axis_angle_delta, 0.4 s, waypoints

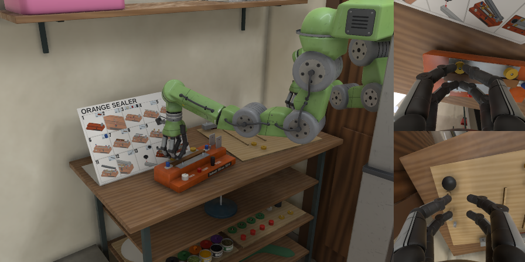R 421 -359 135, 0 0 -100, 43 90 0, 28, tips 18 -22 146, 18 22 146, -18 22 147, -18 -22 147. L 568 295 89, 1 1 -100, 8 -100 0, 9, tips 18 12 146, 18 -13 146, -18 -7 144, -18 6 144. Base. Camera -375 1157 716, 64 -67 -38, -72 -69 -1

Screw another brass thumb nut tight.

right position: 0.0 0.0 0.0; thumb: 0.0 0.0 0.0; index: 0.0 0.0 0.0; middle: 0.0 0.1 0.0; ring: 0.0 0.0 0.0
left position: -0.1 0.4 -0.5; rotation: -0.02 0.02 -1.00 19.4; gripper: 0.0; thumb: 0.0 -0.1 0.0; index: 0.0 0.5 -0.1; middle: 0.0 -0.2 0.1; ring: 0.0 0.2 0.1
base: 0.0 0.0 0.0
